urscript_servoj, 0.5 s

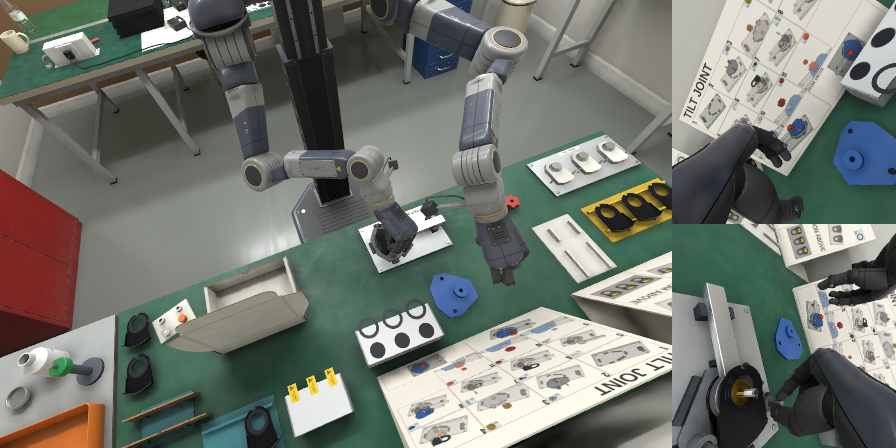R joints 6 40 -53 82 7 -73 7, 562 2 59, 20 -28 -94, 80 60 -1, 0, tips 15 37 125, 16 55 126, 7 44 67, -10 42 59, -22 40 54. L joints 19 81 -88 55 48 -60 29, 710 159 130, 6 30 -95, -98 19 0, 44, tips 15 -17 124, 24 -77 125, 6 -77 125, -10 -40 66, -22 -39 60. Torso joints 581. Base. Camera 869 -184 778, -51 9 -85, 34 93 -11
servoj([0.0972, 0.6945, -0.9259, 1.4317, 0.1254, -1.2739, 0.1178]) # right
rq_move(255) # right
set_thumb([0.015, 0.037, 0.125]) # right
set_index([0.016, 0.055, 0.126]) # right
set_middle([0.007, 0.044, 0.067]) # right
set_ring([-0.010, 0.042, 0.059]) # right
set_little([-0.022, 0.040, 0.054]) # right
servoj([0.3286, 1.4084, -1.5418, 0.9530, 0.8370, -1.0476, 0.5084]) # left
rq_move(137) # left
set_thumb([0.015, -0.017, 0.124]) # left
set_index([0.024, -0.077, 0.125]) # left
set_middle([0.006, -0.077, 0.125]) # left
set_ring([-0.010, -0.040, 0.066]) # left
set_little([-0.022, -0.039, 0.060]) # left
set_torso([0.581])
set_base([0.000, 0.000, 0.0000])

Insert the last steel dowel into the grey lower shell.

servoj([0.0983, 0.6860, -0.9284, 1.4224, 0.1194, -1.2592, 0.1192]) # right
set_thumb([0.017, 0.043, 0.123]) # right
set_index([0.017, 0.049, 0.124]) # right
set_ring([-0.010, 0.041, 0.059]) # right
set_little([-0.021, 0.040, 0.054]) # right
rq_move(138) # left
set_index([0.024, -0.076, 0.125]) # left
set_ring([-0.010, -0.040, 0.065]) # left
set_little([-0.021, -0.039, 0.059]) # left
set_base([0.000, 0.000, -0.0002])
